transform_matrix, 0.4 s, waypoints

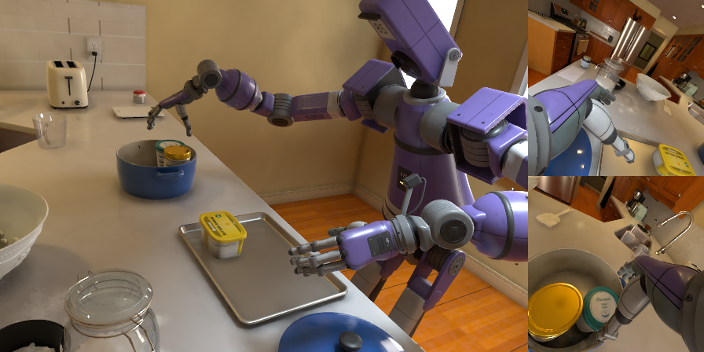R 567 -513 169, 4 -3 -100, 83 -55 5, 96, tips 15 -16 121, 21 110 122, 4 110 124, -12 111 120. L 524 239 193, 29 -81 -50, -94 -34 0, 96, tips 15 12 123, 21 -106 124, 4 -106 125, -13 -107 122. Camera 954 746 588, -48 -79 -39, -87 47 11
right matrix: 0.550 0.834 0.044 0.567 0.835 -0.549 -0.028 -0.513 0.001 0.052 -0.999 0.169; gripper: 0.096; thumb: 0.015 -0.016 0.121; index: 0.021 0.110 0.122; middle: 0.004 0.110 0.124; ring: -0.012 0.111 0.120
left matrix: 0.174 -0.940 0.294 0.524 -0.469 -0.342 -0.814 0.239 0.866 0.004 -0.501 0.193; gripper: 0.096; thumb: 0.015 0.012 0.123; index: 0.021 -0.106 0.124; middle: 0.004 -0.106 0.125; ring: -0.013 -0.107 0.122

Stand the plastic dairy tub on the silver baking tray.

right matrix: 0.562 0.826 0.043 0.567 0.827 -0.561 -0.029 -0.514 0.000 0.052 -0.999 0.114; thumb: 0.015 -0.017 0.120; ring: -0.012 0.111 0.119
left matrix: 0.175 -0.940 0.294 0.524 -0.469 -0.342 -0.814 0.239 0.866 0.004 -0.501 0.193
